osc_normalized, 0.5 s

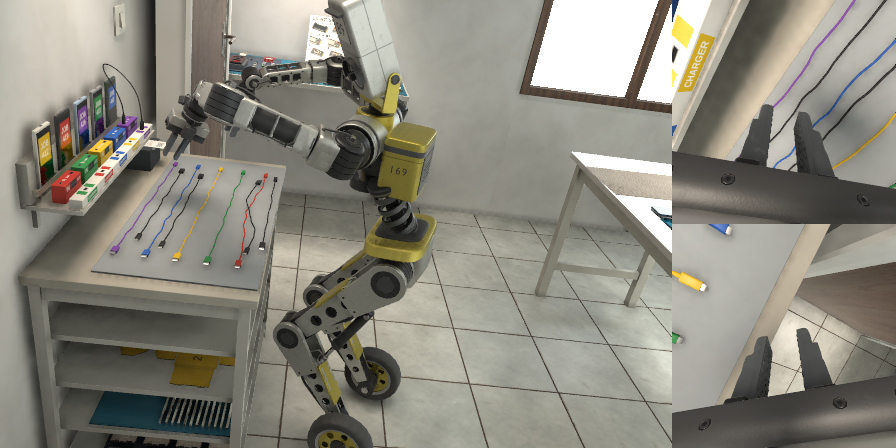R 596 -245 116, 34 -4 -94, 83 -46 32, 26. L 582 132 150, 43 15 -89, -66 -62 -42, 22. Base. Camera -329 1518 792, 25 -86 -45, -93 -33 13

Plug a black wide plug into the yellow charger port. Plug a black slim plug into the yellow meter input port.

[0.079, 0.029, -0.150, -0.310, 0.255, 0.268, 0.53, -0.127, 0.217, -0.236, 0.271, 0.368, -0.354, 0.60, 0.000, 0.000, 0.000]
